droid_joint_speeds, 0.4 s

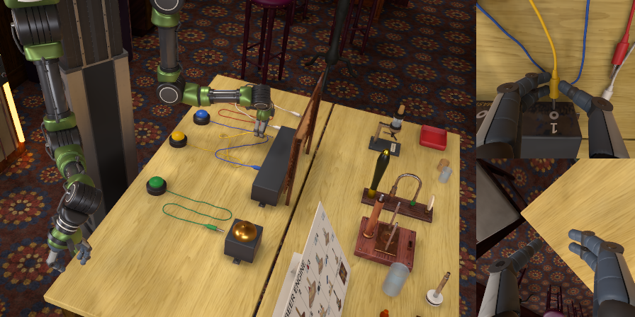R joints 14 9 99 -39 -94 -112, 503 -398 122, 0 0 -100, 0 100 0, 40, tips 0 -29 145, 12 28 147, -12 28 147. L joints 46 -6 103 -37 -83 -110, 284 530 46, 0 0 -100, -45 89 0, 9, tips 0 11 142, 12 -15 145, -12 -14 145. Torso joints 681. Base. Camera 1408 -619 1277, -56 51 -65, 63 77 7

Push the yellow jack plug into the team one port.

[0.00, 0.00, 0.00, 0.00, 0.00, 0.00, 0.68, 0.000, 0.000, 0.000, 0.000, 0.000, 0.000, 0.000, 0.000, 0.000, -0.01, 0.02, -0.02, 0.00, -0.01, 0.01, 1.00, 0.000, 0.000, 0.000, 0.000, 0.000, 0.000, 0.000, 0.000, 0.000, 0.000, 0.000, 0.000, 0.000]
